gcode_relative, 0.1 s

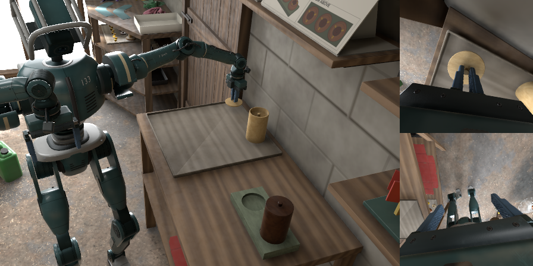R 394 -126 358, 0 0 -100, 0 -100 0, 110. L 38 814 71, -1 0 -100, 100 0 -1, 13. Base. Camera 1288 -263 1024, -67 47 -58, 55 84 4

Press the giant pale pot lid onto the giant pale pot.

T2 G91 G1 X0.0 Y0.0 Z0.0 A0.1 B0.1 C0.0 S0.0
M100 (base) 15.5 -4.5 0.1
